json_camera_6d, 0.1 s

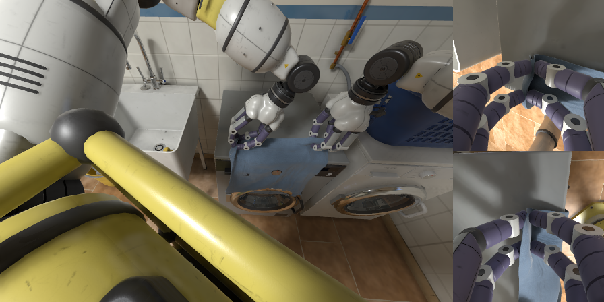R 415 -37 663, 0 55 84, -6 84 -54, 0, tips 29 -8 235, 29 12 234, -29 12 235, -29 -11 235. L 52 -49 678, -50 53 68, 86 36 36, 0, tips 29 20 233, 29 -5 233, -29 -17 234, -29 8 234. Camera 1395, 0 -63 -78
{"right": {"position": [0.415, -0.037, 0.663], "rotation": [0.998, 0.051, -0.028, -0.058, 0.837, -0.544], "gripper": 0.000, "thumb": [0.029, -0.008, 0.235], "index": [0.029, 0.012, 0.234], "middle": [-0.029, 0.012, 0.235], "ring": [-0.029, -0.011, 0.235]}, "left": {"position": [0.052, -0.049, 0.678], "rotation": [0.052, -0.768, 0.639, 0.862, 0.357, 0.359], "gripper": 0.000, "thumb": [0.029, 0.020, 0.233], "index": [0.029, -0.005, 0.233], "middle": [-0.029, -0.017, 0.234], "ring": [-0.029, 0.008, 0.234]}}

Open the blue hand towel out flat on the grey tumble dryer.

{"right": {"position": [0.426, -0.059, 0.685], "rotation": [0.998, 0.047, -0.034, -0.058, 0.851, -0.522], "gripper": 0.000, "thumb": [0.029, 0.019, 0.220], "index": [0.029, -0.025, 0.214], "middle": [-0.029, -0.026, 0.214], "ring": [-0.029, 0.027, 0.214]}, "left": {"position": [0.061, -0.071, 0.698], "rotation": [0.056, -0.775, 0.630, 0.863, 0.355, 0.359], "gripper": 0.000, "thumb": [0.029, -0.001, 0.223], "index": [0.029, 0.026, 0.215], "middle": [-0.029, 0.018, 0.217], "ring": [-0.029, -0.027, 0.214]}}
